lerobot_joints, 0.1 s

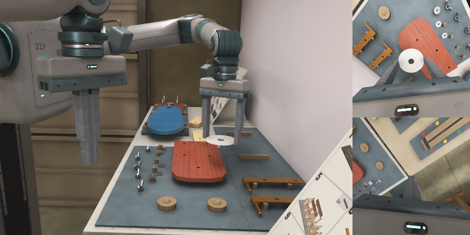R joints 104 71 -89 135 -77 96 -81, 410 -344 177, 0 1 -100, -55 -83 -1, 0. L joints 101 18 -103 92 100 -80 -41, 620 35 109, 0 0 -100, -92 39 0, 86. Torso joints 639. Base. Camera 636 -765 360, -18 95 -24, 98 19 2
{"right_j1.pos": 103.9, "right_j2.pos": 70.8, "right_j3.pos": -88.8, "right_j4.pos": 135.0, "right_j5.pos": -76.6, "right_j6.pos": 96.4, "right_j7.pos": -81.4, "right_grip.pos": 0, "left_j1.pos": 101.4, "left_j2.pos": 18.1, "left_j3.pos": -103.4, "left_j4.pos": 92.1, "left_j5.pos": 100.3, "left_j6.pos": -79.7, "left_j7.pos": -40.8, "left_grip.pos": 67, "t1.pos": 638.7, "forward.pos": 0.0, "left.pos": 0.0, "turn_left.pos": 0.0}

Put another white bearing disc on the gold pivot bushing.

{"right_j1.pos": 103.8, "right_j2.pos": 70.9, "right_j3.pos": -88.8, "right_j4.pos": 135.0, "right_j5.pos": -76.7, "right_j6.pos": 96.4, "right_j7.pos": -81.5, "right_grip.pos": 0, "left_j1.pos": 102.4, "left_j2.pos": 22.2, "left_j3.pos": -103.9, "left_j4.pos": 94.7, "left_j5.pos": 100.7, "left_j6.pos": -80.0, "left_j7.pos": -45.2, "left_grip.pos": 59, "t1.pos": 638.8, "forward.pos": 0.0, "left.pos": 0.0, "turn_left.pos": 0.0}
